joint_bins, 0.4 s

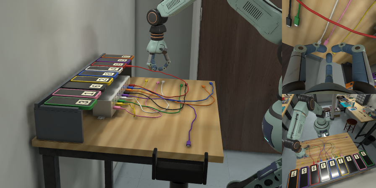R joints 29 37 76 3 56 -29, 498 -298 70, 0 -5 -100, 100 -2 0, 15, tips 0 -15 132, 14 8 132, -13 8 133. Torso joints 198. Base. Camera 321 1302 474, 15 -94 -31, -99 -16 1

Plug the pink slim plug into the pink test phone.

124 138 135 128 111 130 27 128 128 128 128 128 128 128 128 128 128 128 128 128
